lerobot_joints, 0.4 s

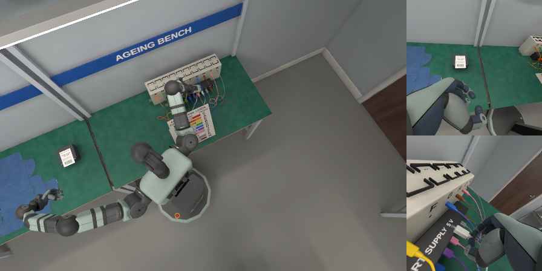R joints 124 30 -29 99 27 -5 84, 331 -617 950, 18 -11 -98, -57 -82 -1, 0, tips 14 31 90, 16 44 92, 6 37 53, -9 36 47. L joints 143 46 -14 67 -30 -80 4, 448 416 1152, -55 -59 -59, -81 18 56, 10, tips 14 -24 90, 14 -55 91, 6 -37 63, -8 -34 55. Torso joints 823. Base. Camera -192 38 2523, 16 -25 -95, -80 -61 2
{"right_j1.pos": 123.9, "right_j2.pos": 30.4, "right_j3.pos": -28.7, "right_j4.pos": 98.8, "right_j5.pos": 26.6, "right_j6.pos": -4.8, "right_j7.pos": 83.9, "right_grip.pos": 0, "right_thumb_x.pos": 14.3, "right_thumb_y.pos": 30.7, "right_thumb_z.pos": 90.1, "right_index_x.pos": 15.8, "right_index_y.pos": 43.9, "right_index_z.pos": 91.7, "right_middle_x.pos": 5.7, "right_middle_y.pos": 37.4, "right_middle_z.pos": 53.4, "right_ring_x.pos": -9.1, "right_ring_y.pos": 36.4, "right_ring_z.pos": 47.0, "left_j1.pos": 142.9, "left_j2.pos": 46.2, "left_j3.pos": -14.2, "left_j4.pos": 67.3, "left_j5.pos": -29.9, "left_j6.pos": -79.5, "left_j7.pos": 4.0, "left_grip.pos": 12, "left_thumb_x.pos": 14.0, "left_thumb_y.pos": -23.9, "left_thumb_z.pos": 90.5, "left_index_x.pos": 14.5, "left_index_y.pos": -55.2, "left_index_z.pos": 91.3, "left_middle_x.pos": 5.6, "left_middle_y.pos": -36.9, "left_middle_z.pos": 62.5, "left_ring_x.pos": -8.2, "left_ring_y.pos": -33.7, "left_ring_z.pos": 55.5, "t1.pos": 823.2, "forward.pos": 0.0, "left.pos": 0.0, "turn_left.pos": 0.0}

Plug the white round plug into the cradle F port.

{"right_j1.pos": 117.6, "right_j2.pos": 32.4, "right_j3.pos": -25.9, "right_j4.pos": 93.5, "right_j5.pos": 26.8, "right_j6.pos": -6.0, "right_j7.pos": 85.4, "right_grip.pos": 0, "right_thumb_x.pos": 15.3, "right_thumb_y.pos": 34.9, "right_thumb_z.pos": 89.0, "right_index_x.pos": 16.8, "right_index_y.pos": 38.6, "right_index_z.pos": 89.5, "right_middle_x.pos": 5.7, "right_middle_y.pos": 37.4, "right_middle_z.pos": 52.4, "right_ring_x.pos": -9.1, "right_ring_y.pos": 36.4, "right_ring_z.pos": 46.9, "left_j1.pos": 143.0, "left_j2.pos": 46.2, "left_j3.pos": -14.4, "left_j4.pos": 67.4, "left_j5.pos": -29.9, "left_j6.pos": -79.5, "left_j7.pos": 4.0, "left_grip.pos": 12, "left_thumb_x.pos": 14.1, "left_thumb_y.pos": -24.0, "left_thumb_z.pos": 90.4, "left_index_x.pos": 14.4, "left_index_y.pos": -55.1, "left_index_z.pos": 91.3, "left_middle_x.pos": 5.6, "left_middle_y.pos": -36.8, "left_middle_z.pos": 62.1, "left_ring_x.pos": -8.2, "left_ring_y.pos": -33.6, "left_ring_z.pos": 55.6, "t1.pos": 823.2, "forward.pos": 0.1, "left.pos": 0.0, "turn_left.pos": 0.0}
